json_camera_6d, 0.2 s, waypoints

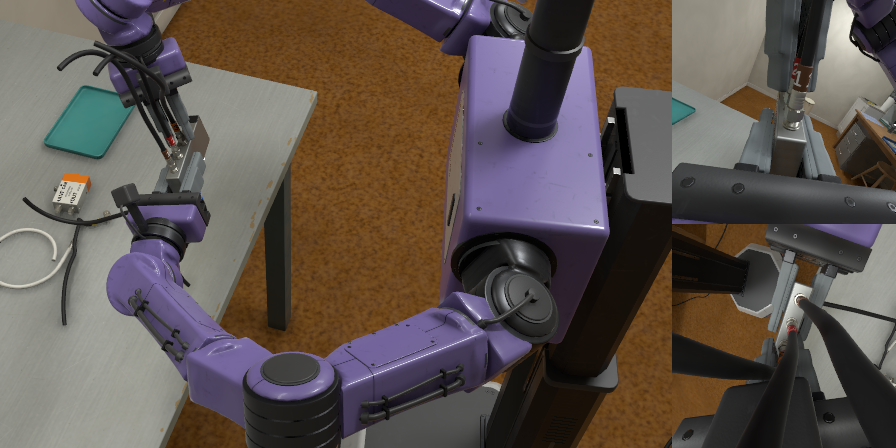R -217 -126 1242, 28 75 60, -92 39 -6, 16. L -209 -82 1263, 15 -77 62, 97 -2 -26, 24. Camera 2049, 4 -63 -78
{"right": {"position": [-0.217, -0.126, 1.242], "rotation": [0.278, 0.540, -0.795, -0.920, 0.388, -0.058], "gripper": 0.016}, "left": {"position": [-0.209, -0.082, 1.263], "rotation": [-0.211, -0.639, -0.740, 0.966, -0.024, -0.256], "gripper": 0.024}}

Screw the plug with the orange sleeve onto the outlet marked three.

{"right": {"position": [-0.217, -0.125, 1.241], "rotation": [0.261, 0.553, -0.791, -0.927, 0.372, -0.045], "gripper": 0.016}, "left": {"position": [-0.210, -0.082, 1.263], "rotation": [-0.226, -0.639, -0.736, 0.963, -0.034, -0.267], "gripper": 0.000}}
